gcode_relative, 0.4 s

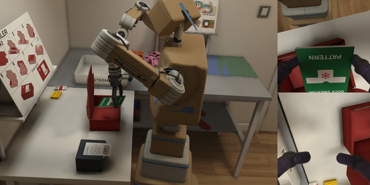R 362 -169 961, 15 17 -97, 0 99 17, 39, tips 0 -28 130, 0 27 131. L 276 87 952, -13 2 -99, 4 100 1, 84, tips 0 53 146, 0 -48 147. Base. Camera 32 1188 1680, 11 -85 -52, -99 -16 6

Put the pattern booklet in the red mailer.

T1 G91 G1 X0.0 Y0.0 Z0.0 A0.0 B0.0 C0.0 S39.5
T2 G91 G1 X36.6 Y-39.2 Z-39.4 A0.1 B-6.0 C12.0 S68.9
